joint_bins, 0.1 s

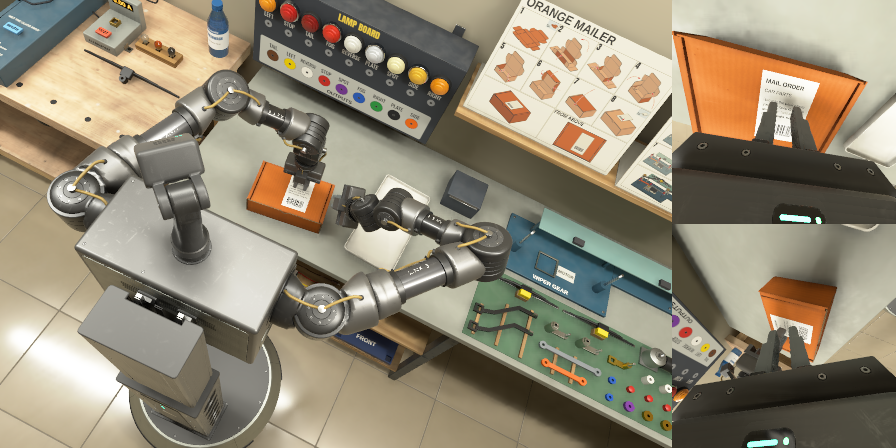R joints 102 49 -121 131 -32 -25 47, 485 -179 169, 42 46 -78, -81 -21 -55, 15. L joints 96 -13 -119 70 -63 16 3, 530 -54 97, 1 0 -100, 13 -99 0, 20. Torso joints 761. Base. Camera -244 -242 1369, 48 3 -88, 38 -91 18

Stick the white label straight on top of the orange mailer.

138 127 127 118 113 145 126 35 125 127 127 128 129 125 129 47 128 128 128 128
